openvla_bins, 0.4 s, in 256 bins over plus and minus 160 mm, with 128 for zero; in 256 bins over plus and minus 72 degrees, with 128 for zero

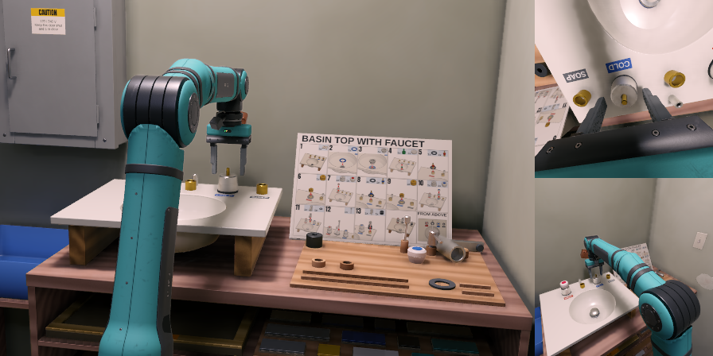R -103 -21 1646, -3 98 21, -99 -5 10, 63. Base. Camera 1328, 3 -98 -21

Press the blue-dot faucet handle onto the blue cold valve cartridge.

175 121 106 128 133 130 147 128 128 128
